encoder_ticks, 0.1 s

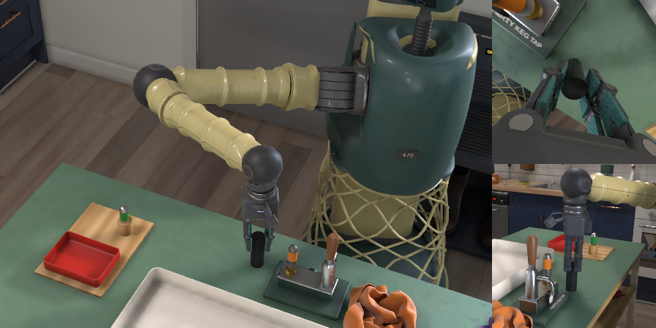R joints 122 69 74 112 106 99 -143, 633 -403 946, 0 1 -100, 8 -100 -1, 30. Torso joints 440. Camera 1939 -402 2323, -75 -2 -66, -6 100 4
3434,2836,2891,3321,3250,3170,427,30,440

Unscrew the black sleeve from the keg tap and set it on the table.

3432,2838,2889,3323,3247,3167,426,52,439
